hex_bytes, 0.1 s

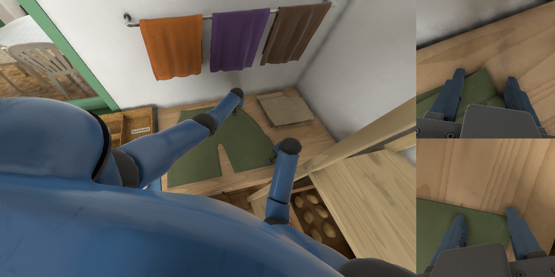R 394 719 310, 28 93 23, 63 0 -78, 55. L 192 717 695, 19 82 53, 94 0 -34, 55. Base. Head 22 60. Camera 1537, 0 86 50, 100 0 0

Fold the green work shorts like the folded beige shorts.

7FC8008068008008006B47FD8008077FC7F67FF6A6800800800800800
